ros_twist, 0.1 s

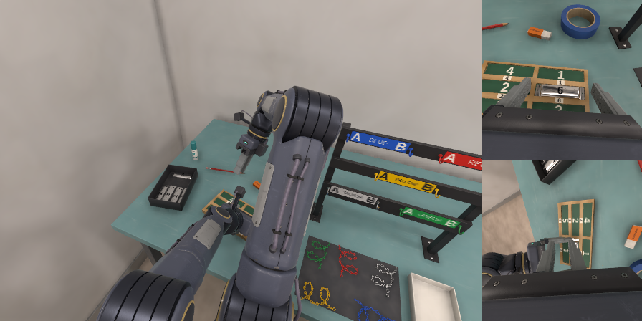R 298 -552 189, 21 44 -87, -4 -89 -46, 22. L 225 -495 57, -7 -73 -68, -100 10 0, 103. Camera 14 -76 720, 38 -64 -67, -86 -51 0

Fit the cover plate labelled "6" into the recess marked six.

right_twist: {linear: {x: 0.000, y: 0.000, z: 0.000}, angular: {x: 0.00, y: 0.00, z: 0.00}}
right_gripper: {position: 0.022}
left_twist: {linear: {x: -0.018, y: 0.066, z: 0.138}, angular: {x: 0.00, y: 0.00, z: 0.00}}
left_gripper: {position: 0.103}
